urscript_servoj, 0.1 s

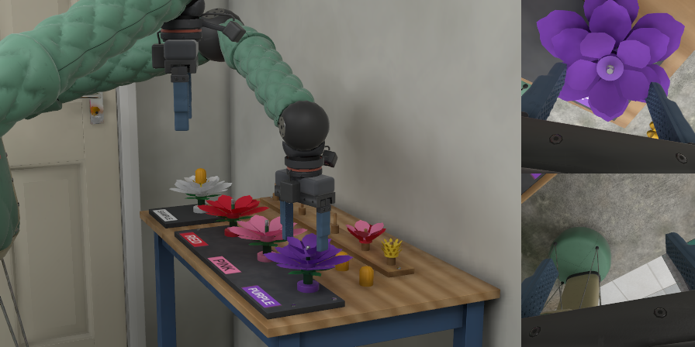R joints 115 72 -85 125 -67 108 -123, 547 -372 362, 0 0 -100, 0 -100 0, 110. L joints 107 4 -110 86 107 -75 115, 752 -212 112, 1 3 -100, 61 -79 -2, 81. Torso joints 543. Camera 612 -1721 565, 4 98 -21, 100 -4 -1
servoj([2.0157, 1.2480, -1.4899, 2.1777, -1.1612, 1.8929, -2.1393]) # right
rq_move(0) # right
servoj([1.8624, 0.0731, -1.9117, 1.5037, 1.8691, -1.3074, 2.0003]) # left
rq_move(67) # left
set_torso([0.543])

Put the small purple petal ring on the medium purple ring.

servoj([1.8563, 0.0767, -1.9114, 1.5047, 1.8671, -1.3022, 1.9984]) # left
rq_move(93) # left
